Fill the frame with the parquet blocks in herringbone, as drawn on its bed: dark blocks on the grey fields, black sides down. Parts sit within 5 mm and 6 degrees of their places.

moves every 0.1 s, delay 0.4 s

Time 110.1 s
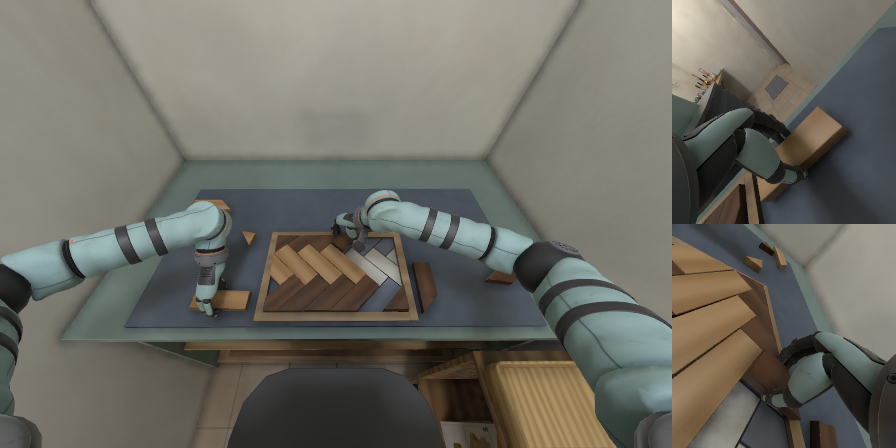C551 R507633344500600501429500571039t512512604i521563605m506563605e590586293 L430636300500600500502500600044t513489605i520432606m505435606e384572276 E500545

R502500499502500502500 L500489499t501480497i499507498m500509497
L500485499t502477496i499510498m500510497
L500486499t501483496i499510498m500509498
R500498499t503523495i498489498 L500490499t501489497i500509499m500508499
L501494499t499507503i501498502m500499503
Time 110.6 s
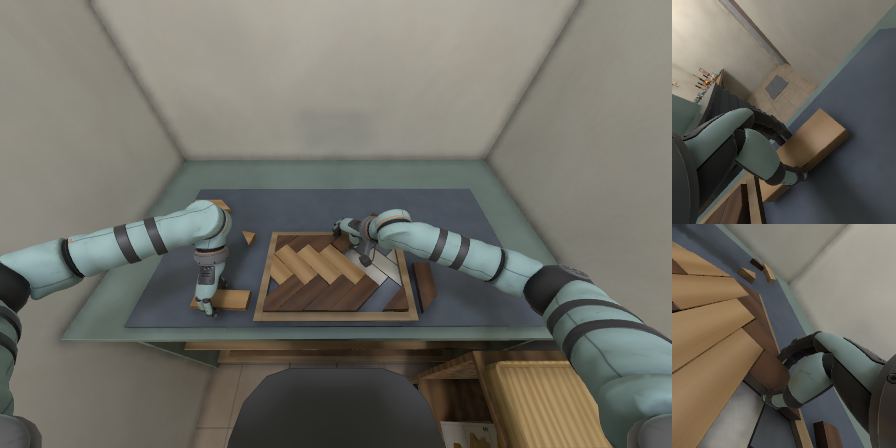C551 R507634343486598514431481569039t512512604i521563605m505563605e595592286 L430635301500600500502500600041t513490604i520437605m505436605e384571276 E500545

Lt499507504i501499502m500499503
Lt499506504i501500502m500501503
Lt499500502i500503501m500504501
Lt500496500i500505500m500505500
Lt500494500i500506500m500506500
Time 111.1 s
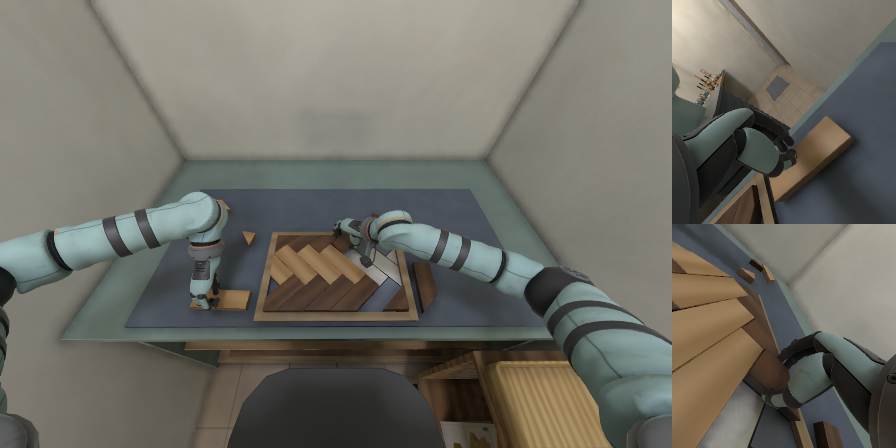C551 R507634343486598514431480569039t513512604i520563605m505563605e595593286 L430629300500600500502500600006t514468601i519449604m505449603e383567277 E500545

Lt500494500i500506500m500506500
Lt500495500i500506500m500506500
Rt501513498i500494499m500493498 Lt500505500i500494500m500493500
Rt500501500i500499500m500499500 Lt500512499i500488499m500485499
Rt500499500i500501500m500501500 L500498500500501500500t500518500i500484500m500483500
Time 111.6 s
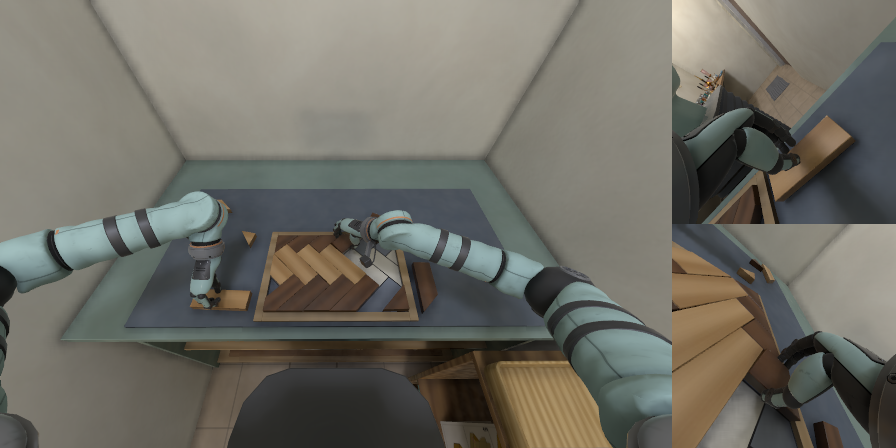C551 R507634343486598514431480569039t513512604i520563605m505563605e595593286 L430629300500600500502500600007t513471605i520451606m505452606e383567277 E500545

Rt500499500i500502500m500502500 Lt500520500i500482500m500480500
R501497499t500499500i500503500m500502500 Lt500518500i500481500m500482500
R501495499t500498500i500503500m500503500
R500493499t500494500i500507500m500508500
R500491499t500496500 Lm500498500
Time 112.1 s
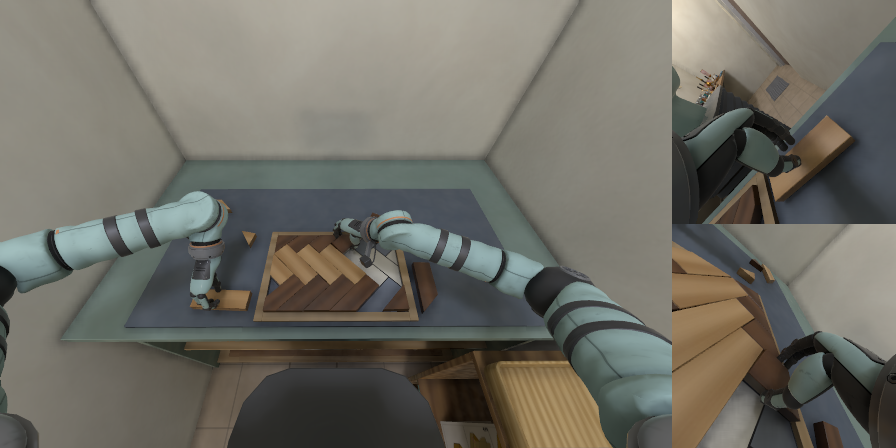C551 R507634343486598514431480569042t513510605i520564605m505564606e595593286 L430629301500600500503500600021t513477604i520445605m506443605e383567277 E500545

R504487498t500498500m500505500
R513481496t500499500i500503500m500503500
R525482493499501499500
R538490490498502498500
R549496488498502498500
